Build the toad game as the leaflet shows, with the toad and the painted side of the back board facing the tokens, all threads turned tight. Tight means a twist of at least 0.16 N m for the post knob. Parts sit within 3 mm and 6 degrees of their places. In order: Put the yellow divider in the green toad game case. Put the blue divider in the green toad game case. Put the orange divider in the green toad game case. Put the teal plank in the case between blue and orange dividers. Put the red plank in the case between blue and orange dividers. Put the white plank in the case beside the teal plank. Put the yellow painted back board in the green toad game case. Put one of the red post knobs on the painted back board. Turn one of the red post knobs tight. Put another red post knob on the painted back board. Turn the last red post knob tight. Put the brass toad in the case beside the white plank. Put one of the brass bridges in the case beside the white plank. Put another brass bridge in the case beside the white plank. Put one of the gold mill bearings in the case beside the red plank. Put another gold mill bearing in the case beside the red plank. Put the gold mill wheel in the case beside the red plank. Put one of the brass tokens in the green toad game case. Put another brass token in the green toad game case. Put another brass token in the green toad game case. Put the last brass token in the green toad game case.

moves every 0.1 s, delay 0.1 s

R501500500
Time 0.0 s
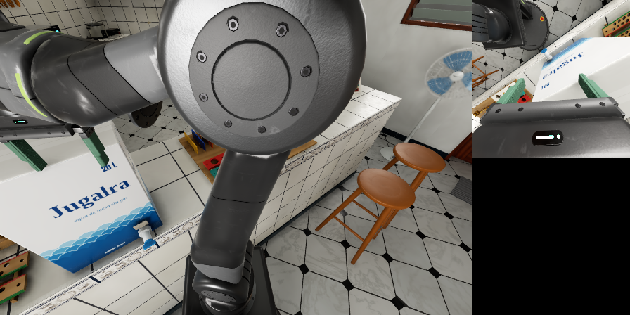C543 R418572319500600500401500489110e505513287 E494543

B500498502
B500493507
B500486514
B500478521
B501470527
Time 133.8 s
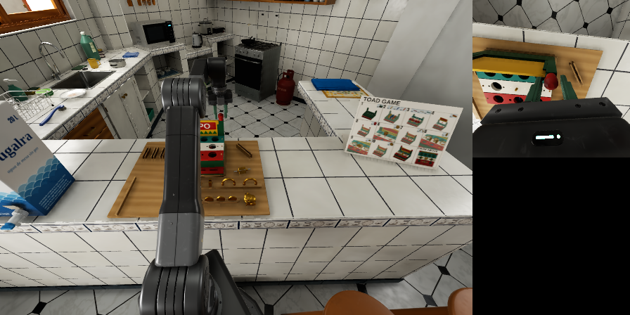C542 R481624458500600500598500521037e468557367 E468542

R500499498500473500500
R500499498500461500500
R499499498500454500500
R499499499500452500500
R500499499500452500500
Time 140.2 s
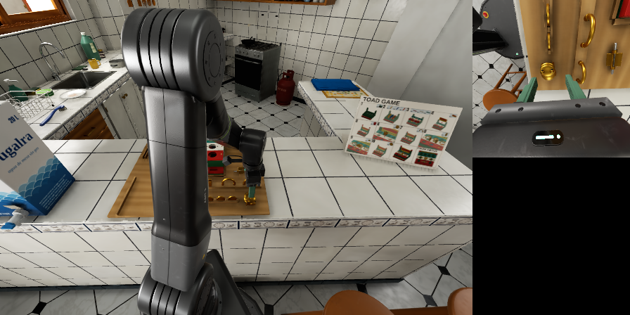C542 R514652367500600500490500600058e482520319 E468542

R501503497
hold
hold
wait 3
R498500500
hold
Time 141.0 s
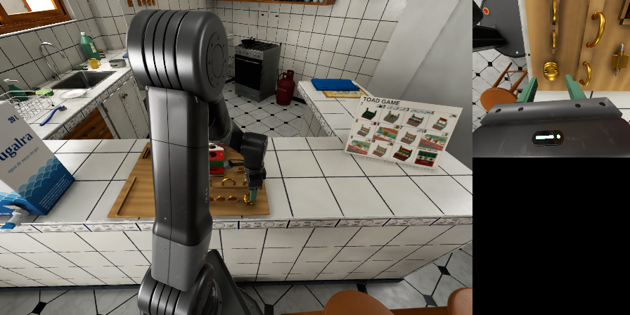C542 R515653366500600500488500599058e483521320 E468542

hold
hold
R500506499500501499500
R500513499500502499500
R499518499500502500500
R499519500
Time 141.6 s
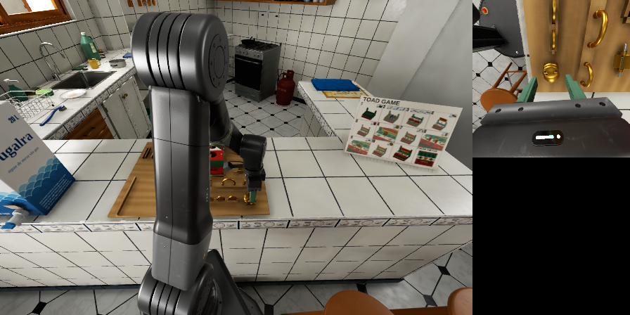C542 R515657366500600500490500600058e484523324 E468542

R499520499
R499518499
R499513499
R499508499
hold
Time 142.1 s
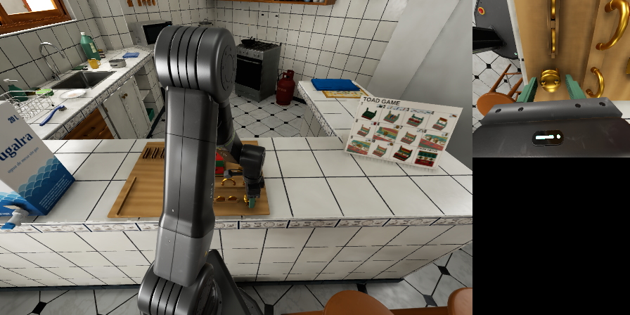C542 R515666366500600500491500600058e486526330 E468542

R500501499
R500500499500500500460
R500499499500500500460
R499499499500500500460
hold
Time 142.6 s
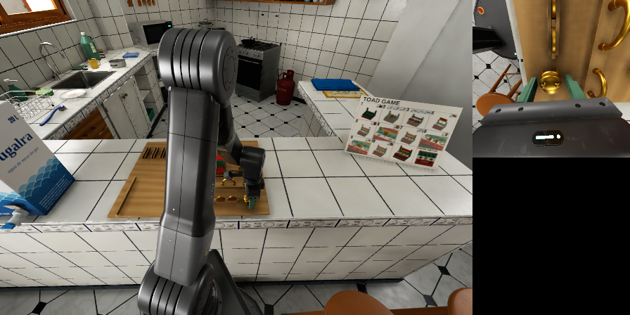C542 R515667366500600500490500600058e486527331 E468542

R499500500500500500460
R500500500500500500490
R500500500500500500490
R499500500500500500490
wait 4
R498491501500497500500
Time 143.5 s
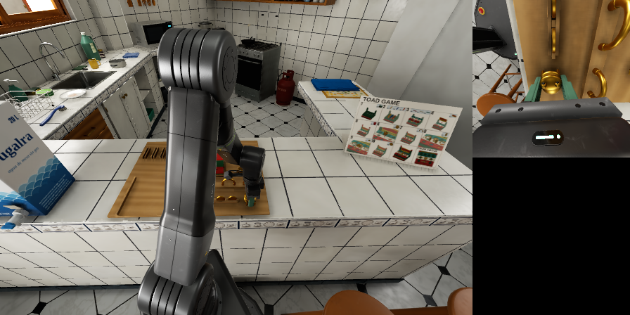C542 R515667366500600500491500600038e486527332 E468542

R495481505500493500500
R487472514500482500500
R478466524500471500500
R470465533500465500500
R464468538500464500500
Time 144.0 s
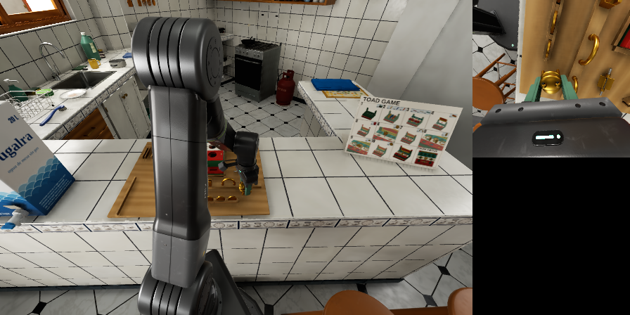C542 R506653376500600500454500589038e479522324 E468542

R461472541500466500500
R460475541500468500500
R459478542501471501500
R458481543500473501500
R457484544500475500500
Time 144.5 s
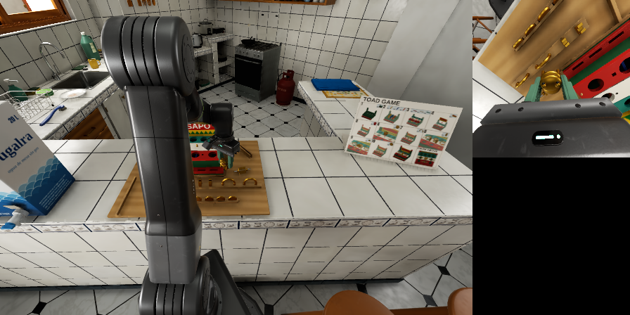C542 R487641396500600500415500553038e471523326 E468542

R457487544501476500500
R456490543501478501500
R457492543500480501500
R458497542500482500500
R461501539501484500500
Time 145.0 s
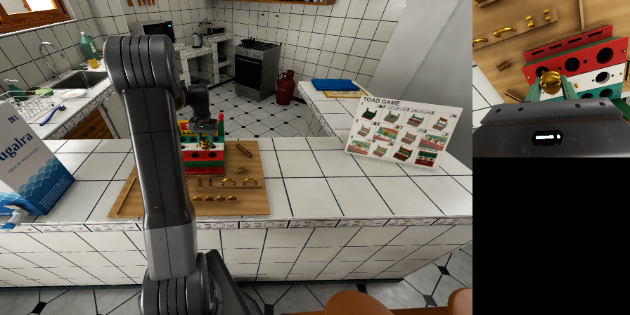C542 R462636422500600499401501511038e459532341 E468542

R470506530501488500500
R480509521500492501500
R489509511
R496506503501499500500
R499502499
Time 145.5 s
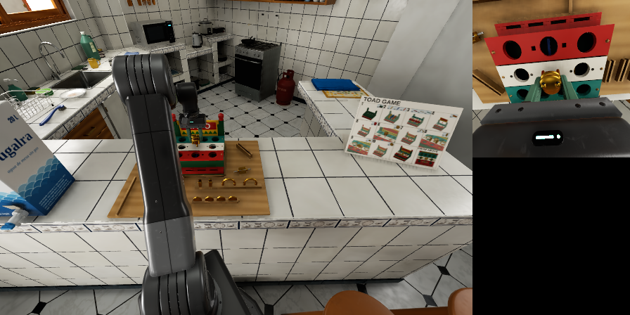C542 R452640432500600499400500498038e455540349 E468542

hold
hold
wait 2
R501499498
R501498498
R501498498
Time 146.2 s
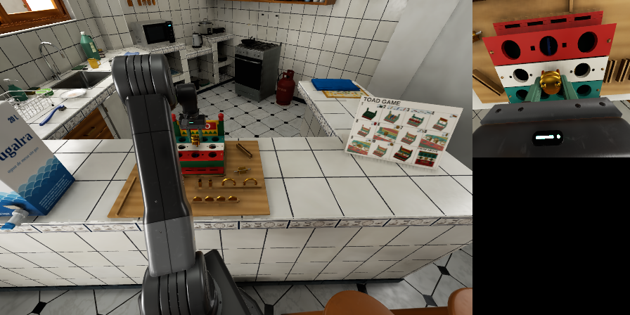C542 R453641432500600500400500498038e454540349 E468542

hold
hold
hold
R500501498
R500503498499500500500
R499504498
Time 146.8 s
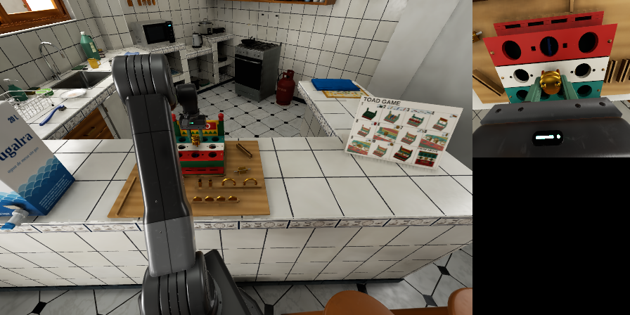C542 R453642432500600500400500498038e454540350 E468542

R499504499
R500506498
R500508498
R500508498
R500505499
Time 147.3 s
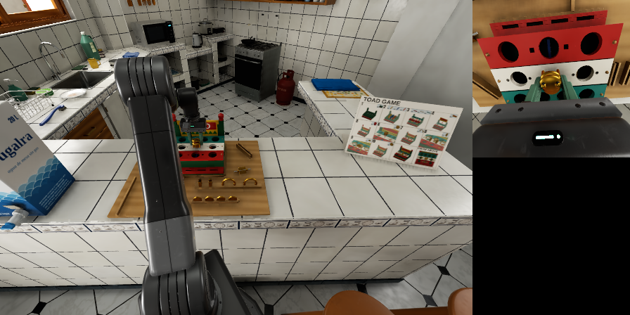C542 R453645432500600499400500498038e454541351 E468542

R500502499
hold
hold
R500500499500500500512
R500499499
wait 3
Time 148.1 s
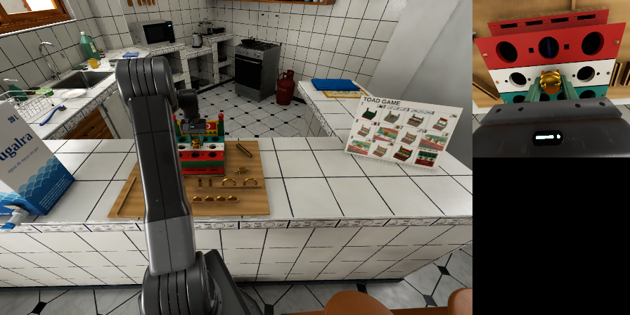C542 R453646432500600499400500498050e454542352 E468542

hold
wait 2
R500489499
R500478499
R500471498500499500500
R502472495500497500478
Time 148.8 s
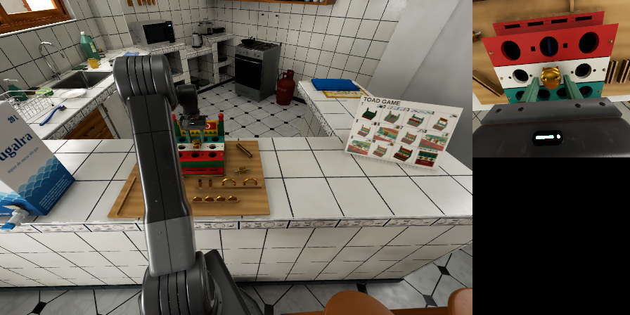C542 R453640432500600499400500498050e454540350 E468542

R509478486500488500500
R517486474500477500500
R526495462500465500500
R532501455500457500500
R535507452500454500500
